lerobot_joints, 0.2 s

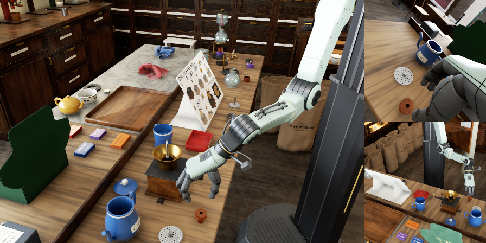R joints -31 12 84 -24 -68 44, 609 239 116, 1 1 -100, 99 -16 1, 56, tips 19 18 149, 31 93 150, 8 94 150, -13 49 75. Torso joints 837. Base. Camera 821 919 817, -19 -83 -52, -97 22 0
{"j1.pos": -30.6, "j2.pos": 12.5, "j3.pos": 84.2, "j4.pos": -24.5, "j5.pos": -68.1, "j6.pos": 43.6, "grip.pos": 49, "thumb_x.pos": 19.5, "thumb_y.pos": 18.0, "thumb_z.pos": 148.8, "index_x.pos": 30.9, "index_y.pos": 93.1, "index_z.pos": 150.0, "middle_x.pos": 8.0, "middle_y.pos": 93.8, "middle_z.pos": 150.2, "ring_x.pos": -13.3, "ring_y.pos": 48.6, "ring_z.pos": 74.8, "t1.pos": 837.0, "forward.pos": 0.0, "left.pos": 0.0, "turn_left.pos": 0.0}

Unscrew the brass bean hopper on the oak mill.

{"j1.pos": -31.1, "j2.pos": 14.3, "j3.pos": 86.7, "j4.pos": -28.2, "j5.pos": -76.7, "j6.pos": 50.1, "grip.pos": 65, "thumb_x.pos": 19.5, "thumb_y.pos": 7.0, "thumb_z.pos": 148.8, "index_x.pos": 30.9, "index_y.pos": 104.1, "index_z.pos": 150.0, "middle_x.pos": 8.0, "middle_y.pos": 104.7, "middle_z.pos": 150.2, "ring_x.pos": -13.3, "ring_y.pos": 48.1, "ring_z.pos": 78.5, "t1.pos": 837.0, "forward.pos": -0.2, "left.pos": 0.0, "turn_left.pos": 0.0}
